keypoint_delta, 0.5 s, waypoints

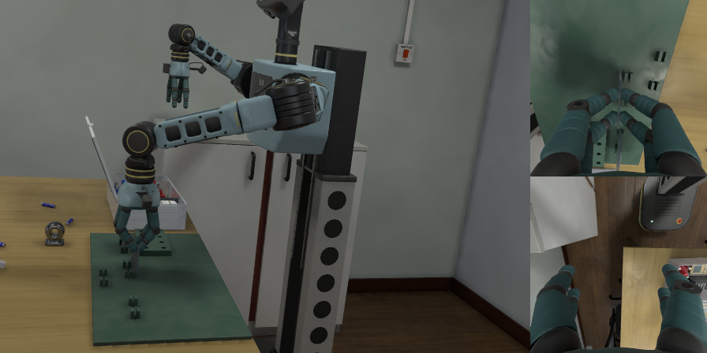R -270 253 2065, 0 100 0, 29 0 -96, 112, tips 19 -66 131, 19 66 131, -19 66 131, -19 -66 131. L -223 453 1220, 0 100 0, -93 0 -36, 0, tips 19 8 130, 19 -6 131, -19 -7 131, -19 7 131. Base. Camera 525, 2 23 97, 99 -10 0

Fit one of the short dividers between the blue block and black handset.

R500500500t500500500i500500500m500500500r500500500 L500444510495499500504499504t500485492i500523485m500523486r500477486 B500500500
